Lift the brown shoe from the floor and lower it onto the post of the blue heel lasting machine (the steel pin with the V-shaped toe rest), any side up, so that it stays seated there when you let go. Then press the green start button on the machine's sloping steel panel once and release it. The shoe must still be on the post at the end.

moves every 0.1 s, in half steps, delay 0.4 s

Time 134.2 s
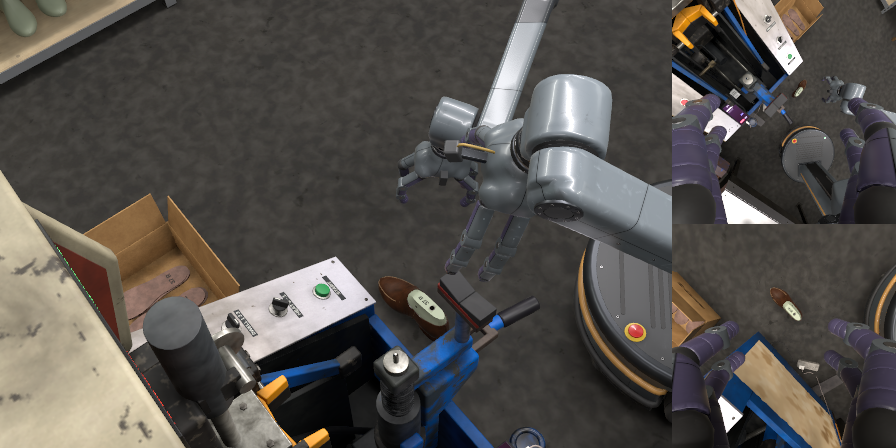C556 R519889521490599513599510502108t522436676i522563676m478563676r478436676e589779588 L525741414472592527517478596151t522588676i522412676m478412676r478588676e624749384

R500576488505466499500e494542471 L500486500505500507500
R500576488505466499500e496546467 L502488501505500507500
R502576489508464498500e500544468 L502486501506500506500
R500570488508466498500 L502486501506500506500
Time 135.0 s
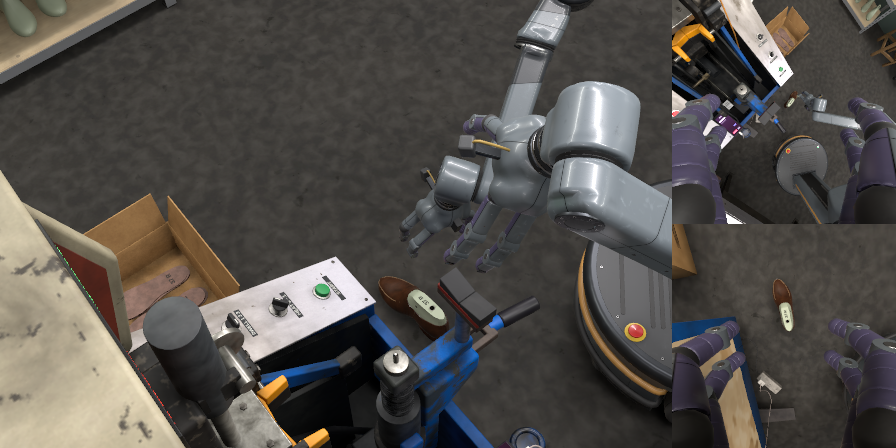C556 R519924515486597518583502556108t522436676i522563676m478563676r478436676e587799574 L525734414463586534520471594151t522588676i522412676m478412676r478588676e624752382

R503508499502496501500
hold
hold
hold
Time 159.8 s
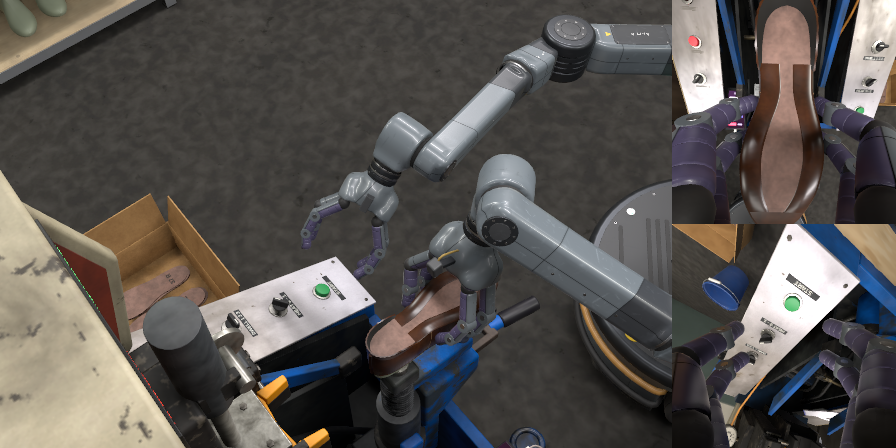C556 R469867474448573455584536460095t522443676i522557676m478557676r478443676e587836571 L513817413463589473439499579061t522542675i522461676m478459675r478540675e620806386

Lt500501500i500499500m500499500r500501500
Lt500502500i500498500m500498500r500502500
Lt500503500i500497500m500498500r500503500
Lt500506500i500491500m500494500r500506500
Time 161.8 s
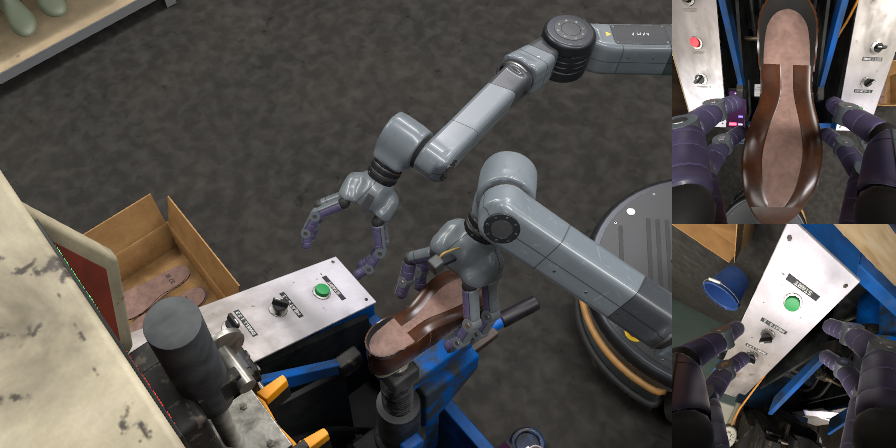C556 R469866474448573455584536460095t522443676i522557676m478557676r478443676e587836571 L514812414463589473439499580099t522560676i522441676m478440676r478559676e620805386

L507404516499500506500e497454537
L501406514498502508500e496458539
L497406512499502509500e495458544
L496404511499502509500
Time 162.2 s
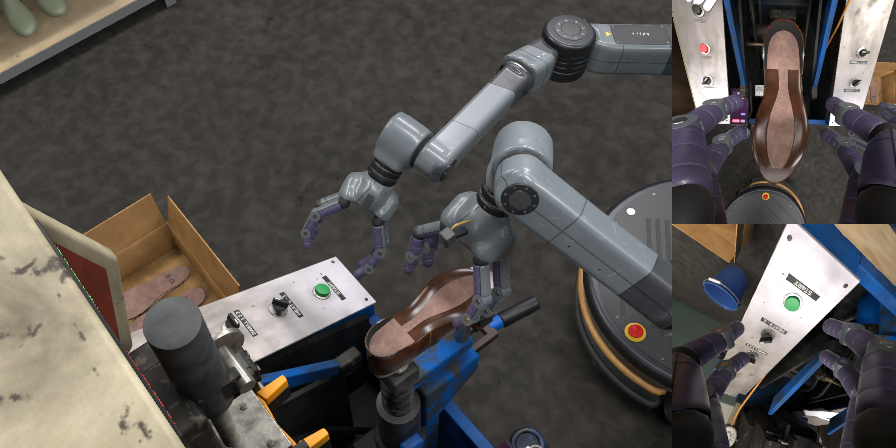C556 R469866474448573455584536460095t522443676i522557676m478557676r478443676e587836571 L517794418460588474440497580099t522560676i522441676m478440676r478559676e620797391

L494408510498502511500
L492418509498500511500
L493434505499500509500
L494452503499500506500
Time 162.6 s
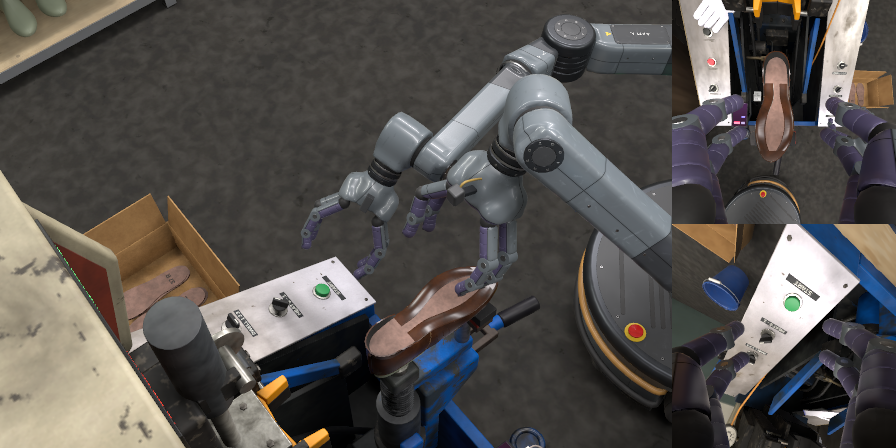C556 R469866474448573455584536460095t522443676i522557676m478557676r478443676e587836571 L516776420455585474442494581099t522560676i522441676m478440676r478559676e619787401

L495472501
L497488501
hold
L500500500499500502500
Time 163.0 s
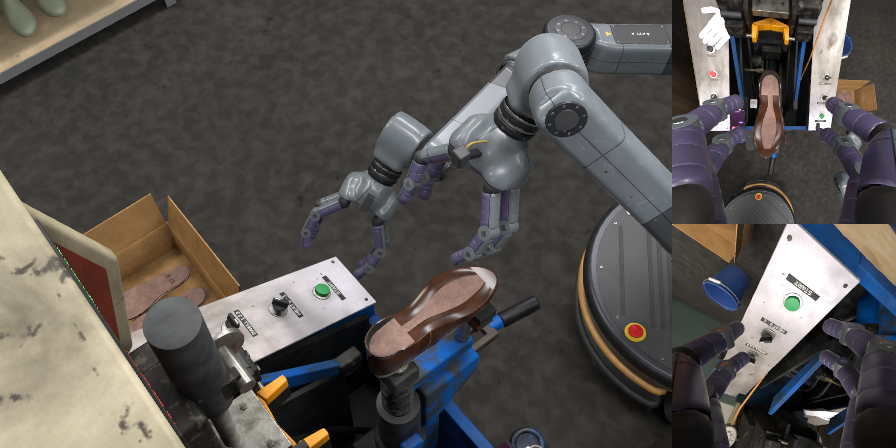C556 R469866474448573455584536460095t522443676i522557676m478557676r478443676e587836571 L515761422450583474442491581099t522560676i522441676m478440676r478559676e617781411

hold
hold
hold
hold
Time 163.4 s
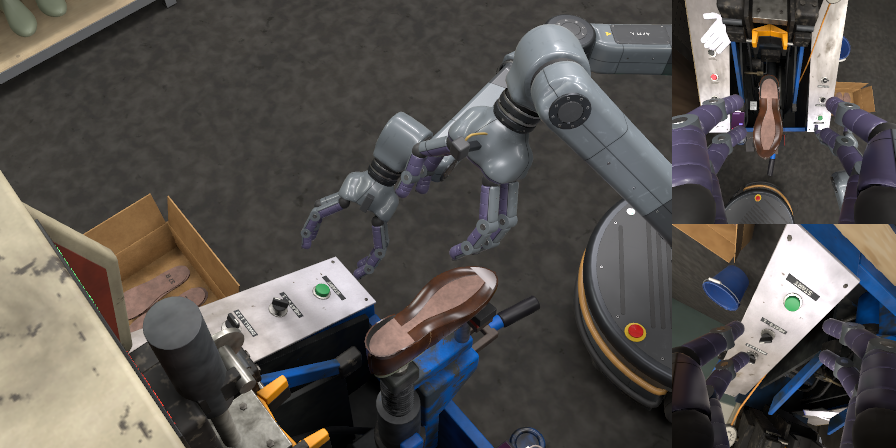C556 R469866474448573455584536460095t522443676i522557676m478557676r478443676e587836571 L514759422450582474442491581099t522560676i522441676m478440676r478559676e617781412

L500502500
L498504499
hold
hold
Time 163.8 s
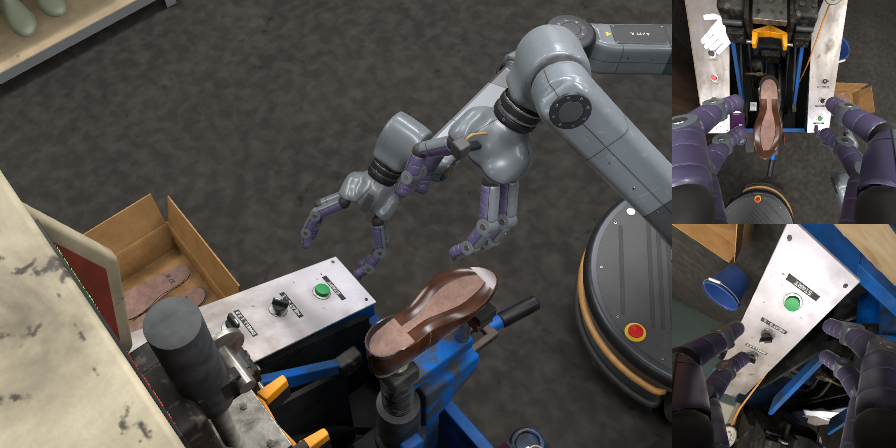C556 R469866474448573455584536460095t522443676i522557676m478557676r478443676e587836571 L514759422449582474442491581099t522560676i522441676m478440676r478559676e617781412

hold
Rt500501501r500501500
Rt500522504i500495503m500495503r500509504
Rt500547506i500479509m500479509r500518508
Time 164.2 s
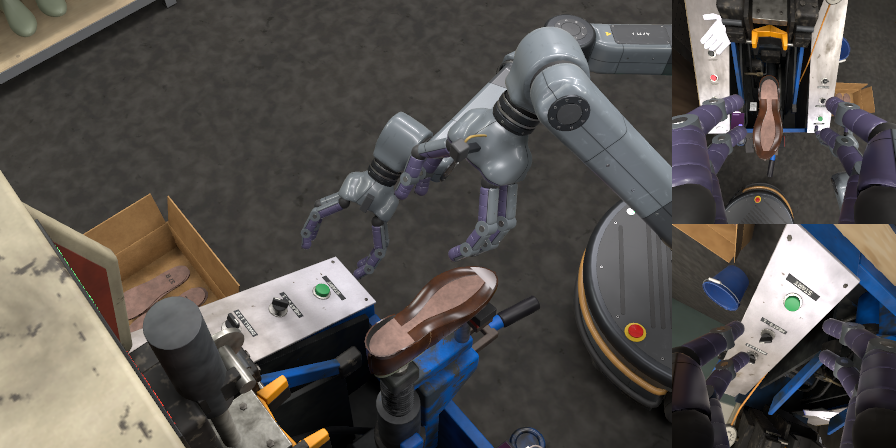C556 R469866474448573455584536460095t522443676i522557676m478557676r478443676e587836571 L514760421449582474442491581099t522560676i522441676m478440676r478559676e617781411

Rt500570497i500462510m500462510r500533510
Rt500578479i500462507m500462507r500539506
Rt500557476i500472502m500472502r500530502
Rm500486499
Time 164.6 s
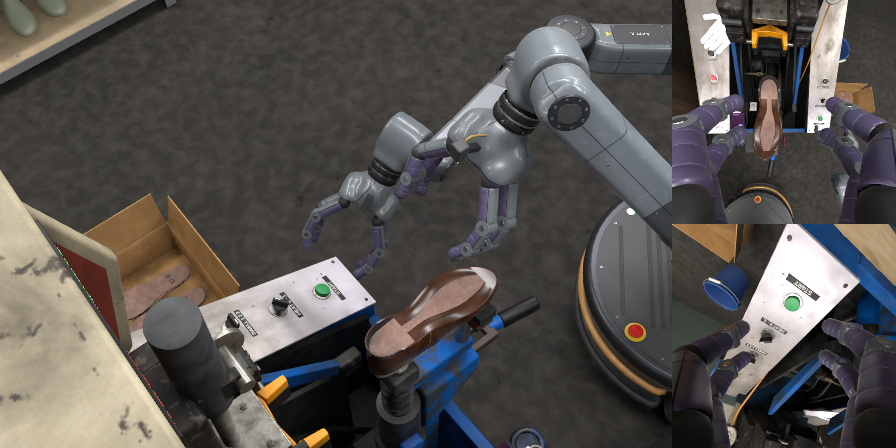C556 R469866474448573455584536460066t522467681i522551680m478551680r478450680e587836571 L514760422449582474442491581099t522560676i522441676m478440676r478559676e617781411

Rt499521485i500482499m500493499r500508499
Rt497509493i500471494m500494495r500507495
Rt489497497i500468479m500493480r500507479
Rt483484500i500475456m500499458r500504459
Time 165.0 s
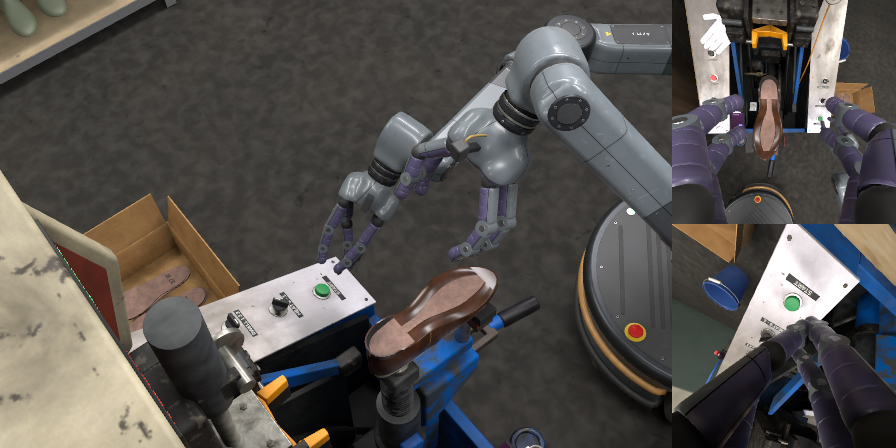C556 R469866474448573455584536460000t522526673i522539690m478513687r478487687e587836571 L514760422449582474442491581099t522560676i522441676m478440676r478559676e617781412

Rt482478500i500483447m500503451r500495451
Rt490479502i500489460m500505464r500495467
Rt495489500i500503481m500504486r500494487
Rt498496500i500503494m500502494r500497499
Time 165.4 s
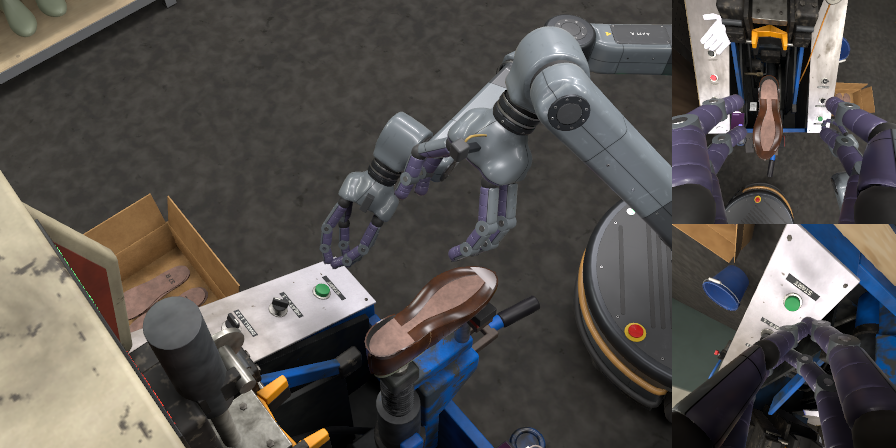C556 R469866474448573455584536460000t507513674i522517663m478509657r478494657e587836571 L514760422449582474442491581099t522560676i522441676m478440676r478559676e617781412

Rt499500500i500501496m500502497r500497496
R498504499t499499502
R493520496m500501499
R489538491t500500501
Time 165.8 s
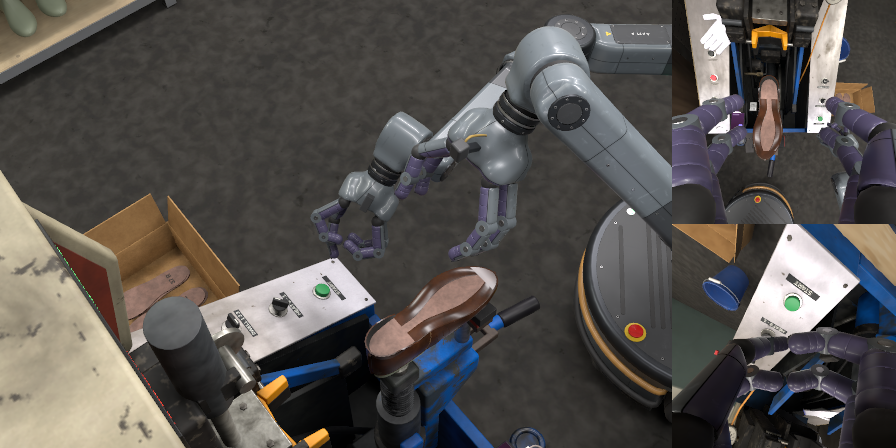C556 R469866474448573455584536460000t500497675i522514633m478513632r478488634e587836571 L514760422449582474442491581099t522560676i522441676m478440676r478559676e617781412

R484556488t501502500i500499499
R481564484t501503499
R482558487
R485546489
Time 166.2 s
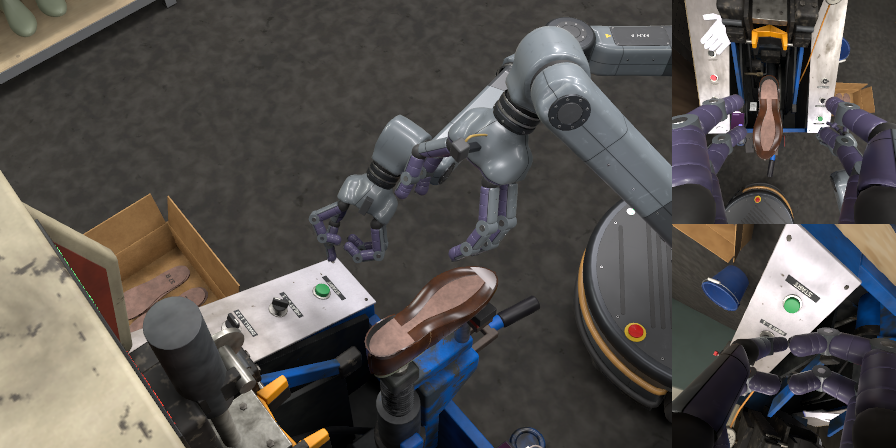C556 R467872473448573455585536461000t500497677i522515631m478514630r478486630e587838569 L514760422449582474442491581099t522560676i522441676m478440676r478559676e617781411

R488532493
R492524493
R493520496
R494518494
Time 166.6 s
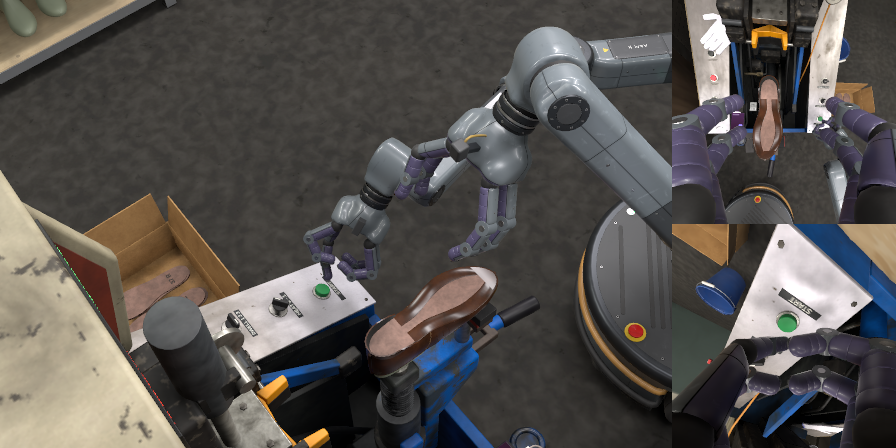C556 R464883470448573455585536461000t500500676i522514630m478514630r478486630e587844562 L514760422449582474442491581099t522560676i522441676m478440676r478559676e617781412

R497510498
R500500500
R507482504e499484518
R515460511t500499501
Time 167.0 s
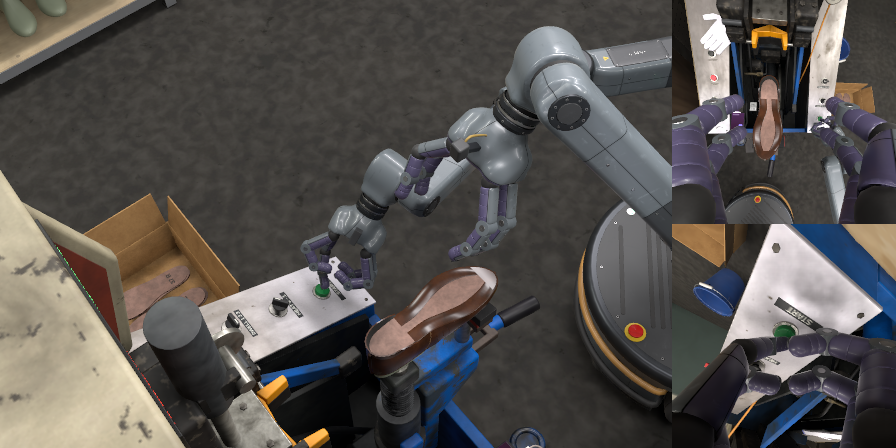C556 R462888469448573455584536461000t500500675i522514630m478514630r478486630e587846558 L514760422449582474442491581099t522560676i522441676m478440676r478559676e617781412

R524434519t500500501 L502498501
R530418524
R530412524
R527420521e506460541
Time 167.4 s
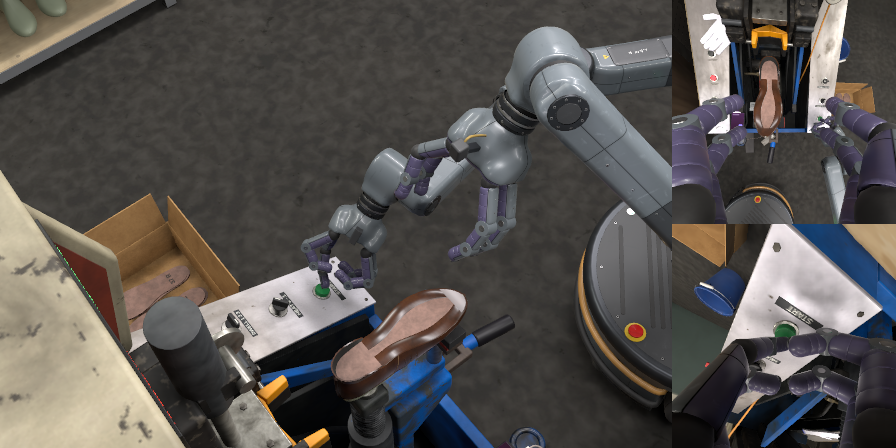C556 R464884470448573455584536460000t500500676i522514630m478514630r478486630e587844562 L514760421449582474442491581099t522560676i522441676m478440676r478559676e617781411

R523440516
R515460511
R507480504
hold
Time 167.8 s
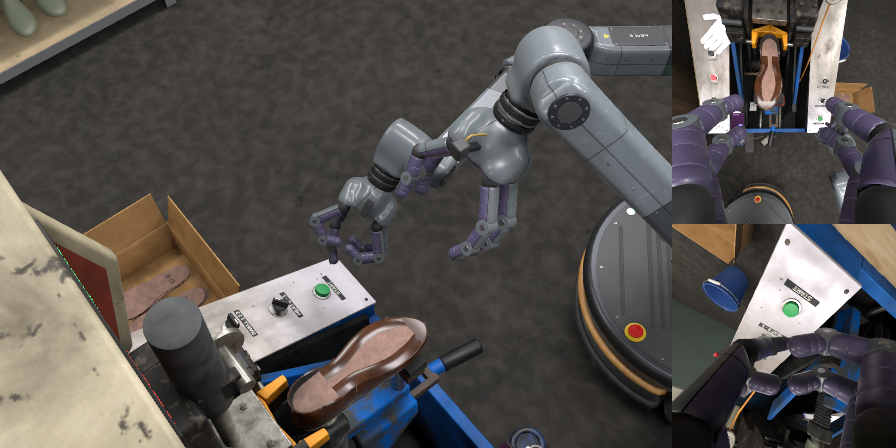C556 R470866475447572455584537460000t500500676i522514630m478514630r478486630e587836573 L514760422449582474442491581099t522560676i522441676m478440676r478559676e617781411

hold
hold
hold
hold
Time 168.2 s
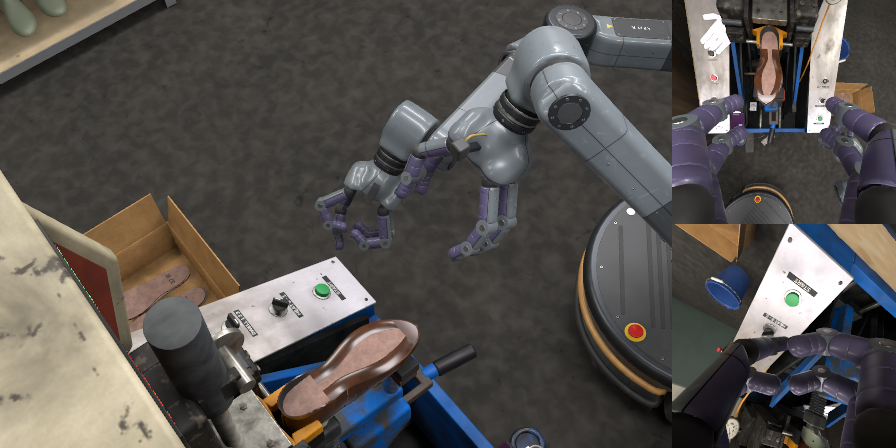C556 R472861476448573455584536460000t500500676i522514630m478514630r478486630e588833575 L514760422449582474442491581099t522560676i522441676m478440676r478559676e617781411

R498502499
hold
hold
hold
